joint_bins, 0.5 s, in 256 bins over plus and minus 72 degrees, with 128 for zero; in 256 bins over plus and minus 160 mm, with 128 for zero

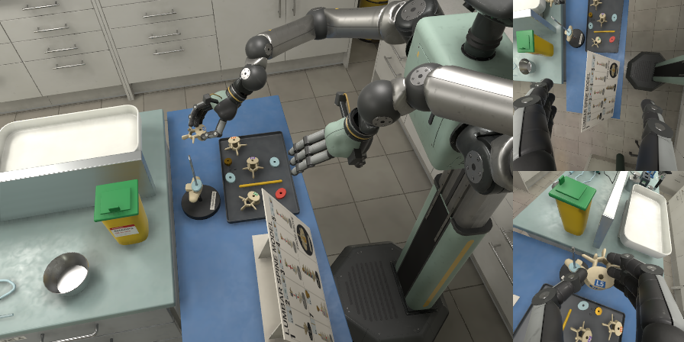R joints 54 48 -52 105 -56 -45 172, 690 -211 309, 73 11 -67, 39 -88 28, 29, tips 0 -26 145, 23 21 146, 0 21 145, -23 29 147. L joints 1 142 34 138 -34 38 -172, 394 146 541, 25 -26 -93, -97 -4 -25, 126, tips 0 76 145, 23 -74 147, 0 -74 147, -23 -74 147. Torso joints 935. Base. Camera 572 718 1274, -3 -61 -79, -99 10 -4

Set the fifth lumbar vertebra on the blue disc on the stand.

122 86 151 100 130 84 114 28 128 128 128 128 128 128 128 128 128 128 128 128 128 128 128 128 128 128 128 255 128 128 128 128 128 128 128 128 128 128 128 128 127 128 128 128
